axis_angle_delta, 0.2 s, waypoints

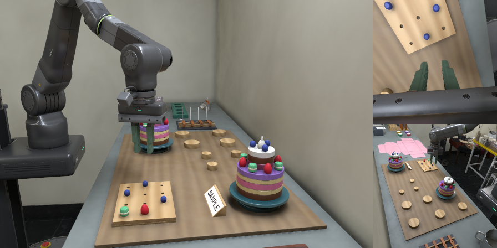R 424 -427 109, -1 1 -100, -94 35 1, 24. Base. Camera 423 -1140 357, 15 96 -25, 99 -16 0

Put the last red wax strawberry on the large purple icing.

position: -0.1 -5.3 -1.1; rotation: -0.07 -0.08 0.99 6.0
base: 0.0 0.1 0.0
